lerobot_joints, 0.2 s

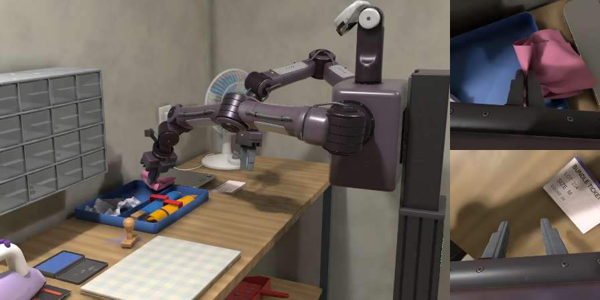R joints 119 43 -116 110 -68 21 -69, 463 -141 925, 0 18 -98, 74 -67 -12, 43. L joints 96 -7 -125 33 -43 19 -62, 762 -12 877, 47 -21 -86, -46 -89 -4, 3. Torso joints 649. Base. Camera -156 1450 1405, 39 -89 -24, -92 -40 -1
{"right_j1.pos": 118.9, "right_j2.pos": 42.6, "right_j3.pos": -115.7, "right_j4.pos": 110.3, "right_j5.pos": -67.5, "right_j6.pos": 21.3, "right_j7.pos": -69.3, "right_grip.pos": 39, "left_j1.pos": 95.9, "left_j2.pos": -6.8, "left_j3.pos": -125.0, "left_j4.pos": 32.8, "left_j5.pos": -43.2, "left_j6.pos": 19.1, "left_j7.pos": -61.5, "left_grip.pos": 3, "t1.pos": 649.3, "forward.pos": 0.0, "left.pos": 0.0, "turn_left.pos": 0.0}

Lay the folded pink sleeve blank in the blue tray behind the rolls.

{"right_j1.pos": 118.9, "right_j2.pos": 42.6, "right_j3.pos": -115.7, "right_j4.pos": 110.3, "right_j5.pos": -67.5, "right_j6.pos": 21.3, "right_j7.pos": -69.3, "right_grip.pos": 39, "left_j1.pos": 95.0, "left_j2.pos": -7.4, "left_j3.pos": -127.0, "left_j4.pos": 29.6, "left_j5.pos": -43.8, "left_j6.pos": 21.2, "left_j7.pos": -62.7, "left_grip.pos": 3, "t1.pos": 649.3, "forward.pos": -0.1, "left.pos": 0.0, "turn_left.pos": 0.0}
